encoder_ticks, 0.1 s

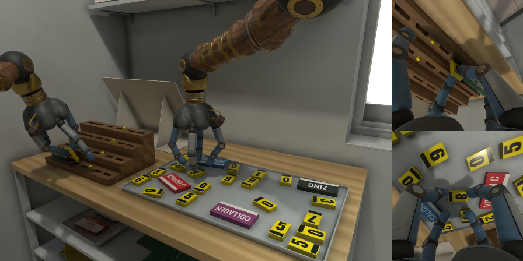R joints 31 58 -99 74 60 -74 -50, 705 -128 54, 0 0 -100, -17 98 0, 58, tips 0 -39 178, 39 0 179, 0 39 179, -39 0 179. L joints 66 -4 -55 108 5 -85 -25, 618 277 81, 37 -7 -93, -89 24 -38, 8, tips 0 13 178, 115 0 177, 0 -14 178, -117 0 176. Torso joints 541. Base. Camera -33 -386 377, 91 32 -28, 32 -95 -2
2406,2702,921,2890,2730,1206,1474,58,0,-39,178,39,0,179,0,39,179,-39,0,179,2795,2001,1418,3281,2102,1080,1759,8,0,13,178,115,0,177,0,-14,178,-117,0,176,541,0,0,2048

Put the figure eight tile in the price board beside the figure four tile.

2404,2697,920,2884,2727,1210,1473,58,0,-39,178,39,0,179,0,39,179,-39,0,179,2794,2014,1415,3270,2113,1074,1770,0,0,7,175,116,0,176,0,-6,174,-117,0,177,541,0,0,2048
